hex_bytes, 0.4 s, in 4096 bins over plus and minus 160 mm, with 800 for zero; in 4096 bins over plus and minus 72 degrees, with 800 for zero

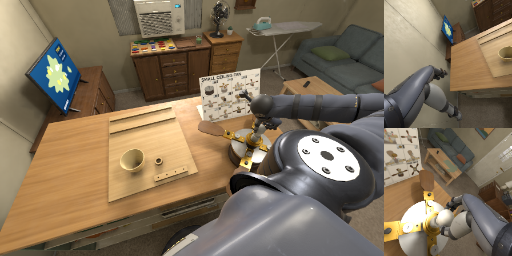R 313 522 428, 0 100 0, 88 0 48, 39, tips 15 19 124, 24 74 125, 6 74 125, -10 40 64, -21 39 58. L -465 277 -37, 0 100 0, 64 0 -77, 96, tips 15 12 123, 21 -106 124, 4 -106 125, -13 -107 122, -28 -104 102. Base. Head -40 50. Camera 761, 0 77 64, 100 0 0

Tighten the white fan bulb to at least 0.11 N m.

7FA80E8097FF804ABAC068008297FA7FE7D37FE8037D17FB8018007D780A8077ED800800800800800800000800800800800800800800800800800800800800800800800800800800800
